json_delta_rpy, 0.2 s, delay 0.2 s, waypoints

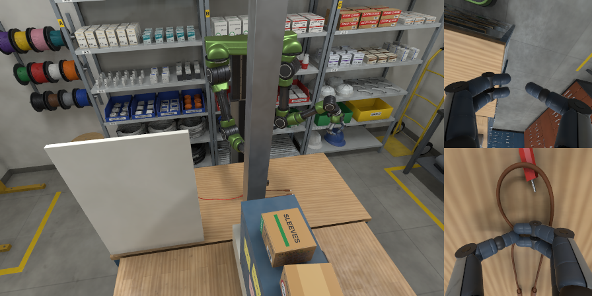R 617 -67 -2, -1 0 -100, -100 4 1, 0, tips 0 -7 127, 12 3 129, -12 3 129. L 303 522 152, 22 4 -97, -17 98 0, 22, tips 0 20 130, 12 -19 131, -12 -19 130. Base. Camera 1509 -368 1113, -78 8 -63, 13 99 -3

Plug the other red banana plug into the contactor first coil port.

{"right": {"position": {"x": -3.9, "y": -0.7, "z": 19.6}, "rotation": {"roll": 0.0, "pitch": 0.4, "yaw": -0.1}, "thumb": {"thumb_x": 0.0, "thumb_y": 6.9, "thumb_z": -2.9}, "index": {"index_x": 0.0, "index_y": -5.9, "index_z": -2.8}, "middle": {"middle_x": 0.0, "middle_y": -6.1, "middle_z": -2.8}}, "left": {"position": {"x": 0.7, "y": -0.5, "z": 0.1}, "rotation": {"roll": 0.1, "pitch": 0.0, "yaw": -0.5}, "thumb": {"thumb_x": 0.0, "thumb_y": -0.2, "thumb_z": -0.1}, "index": {"index_x": 0.0, "index_y": -0.7, "index_z": -0.6}, "middle": {"middle_x": 0.0, "middle_y": -0.7, "middle_z": -0.1}}}
